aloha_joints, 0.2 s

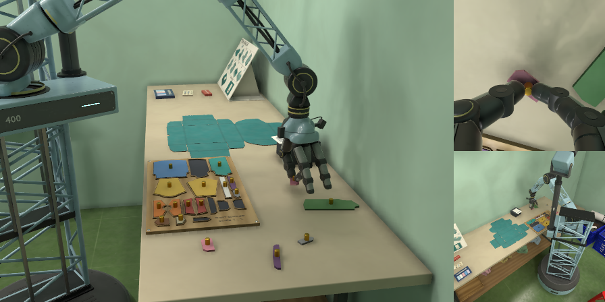R joints -50 55 -1 86 0 39 63, 550 583 47, 1 0 -100, 98 -22 1, 7, tips 0 -18 175, 30 107 171, 0 12 177, -30 106 170. Torso joints 550. Base. Camera 1325 -372 582, -70 62 -36, 66 75 0
[-0.880, 0.961, -0.010, 1.492, 0.008, 0.684, 1.091, 0.04, 0.000, -0.018, 0.175, 0.030, 0.107, 0.171, 0.000, 0.012, 0.177, -0.030, 0.106, 0.170, 0.550, 0.000, 0.000, 0.000]

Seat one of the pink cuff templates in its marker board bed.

[-0.832, 0.878, 0.007, 1.651, -0.014, 0.609, 1.006, 0.00, 0.000, -0.010, 0.172, 0.030, 0.105, 0.172, 0.000, -0.001, 0.172, -0.030, 0.099, 0.175, 0.550, 0.000, 0.000, 0.000]
